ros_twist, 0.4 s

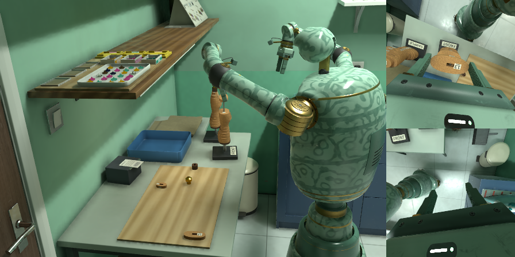R 481 -434 322, 11 23 -97, 70 -71 -9, 70. L 520 19 301, -20 -15 -97, -60 80 0, 89. Base. Camera -478 1397 843, 61 -70 -38, -77 -64 -5

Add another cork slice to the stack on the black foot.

right_twist: {linear: {x: 0.000, y: 0.000, z: 0.000}, angular: {x: 0.00, y: 0.00, z: 0.00}}
right_gripper: {position: 0.070}
left_twist: {linear: {x: 0.001, y: -0.002, z: -0.068}, angular: {x: 0.00, y: 0.00, z: 0.00}}
left_gripper: {position: 0.085}
cmd_vel: {linear: {x: 0.000, y: 0.000}, angular: {z: 0.000}}
